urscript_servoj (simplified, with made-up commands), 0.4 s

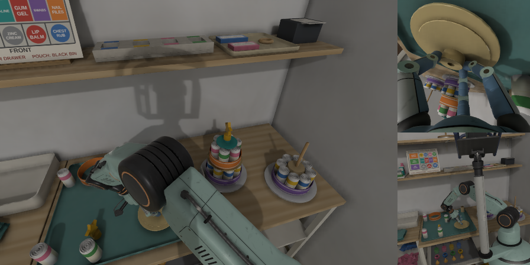R joints -31 54 74 -31 72 55, 494 185 49, -6 -54 -84, 99 -12 1, 26, tips 0 -52 146, 6 2 147, -5 2 147. Torso joints 287. Base. Camera 52 179 729, 72 -29 -63, -37 -93 0
servoj([-0.5416, 0.9350, 1.2837, -0.5403, 1.2496, 0.9572])
rq_move(208)
set_thumb([0.000, -0.052, 0.146])
set_index([0.006, 0.002, 0.147])
set_middle([-0.005, 0.002, 0.147])
set_torso([0.287])
set_base([0.000, 0.000, 0.0000])

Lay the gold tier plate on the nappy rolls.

servoj([-0.4472, 0.7182, 1.5586, -0.5864, 1.1632, 0.9235])
rq_move(193)
set_thumb([0.000, -0.033, 0.144])
set_index([-0.018, -0.011, 0.129])
set_middle([0.018, -0.010, 0.129])
